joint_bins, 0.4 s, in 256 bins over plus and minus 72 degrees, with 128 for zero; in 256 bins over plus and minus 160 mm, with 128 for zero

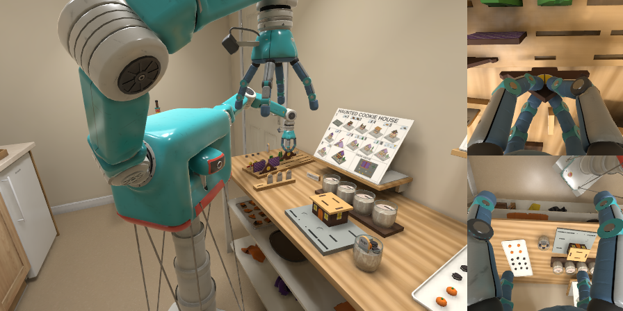R joints 131 62 -82 88 -48 110 151, 372 -193 531, 0 0 -100, 0 100 0, 126, tips 0 -73 123, 72 0 123, 0 72 123, -72 0 123. L joints 7 106 -43 70 -60 63 64, 265 749 123, 0 0 -100, -10 99 0, 10, tips 0 12 123, 12 0 123, 0 -12 123, -11 0 123. Torso joints 468. Base. Camera 469 -663 598, -35 88 -33, 93 35 -5

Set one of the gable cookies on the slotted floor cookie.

128 128 128 128 128 128 128 255 128 128 128 128 128 128 128 128 128 128 128 128 133 140 136 149 126 134 127 0 128 128 128 128 128 128 128 128 128 128 128 128 128 128 128 128
